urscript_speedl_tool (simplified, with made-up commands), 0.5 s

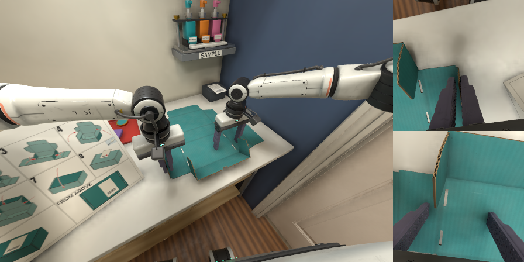R 136 453 384, 0 100 1, -91 0 -40, 99. L -100 412 237, 0 100 0, -91 0 -41, 9. Base. Head -9 45. Camera 468, 0 70 71, 100 0 0

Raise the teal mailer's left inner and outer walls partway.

right: speedl(in_tool([0.000, 0.000, 0.000, 0.00, 0.00, 0.00]), a=5)
right: rq_move(56)
left: speedl(in_tool([0.001, -0.003, -0.021, 0.00, 0.00, 0.00]), a=5)
left: rq_move(252)
set_base([0.000, 0.000, 0.000])
set_head([0.00, 0.00])
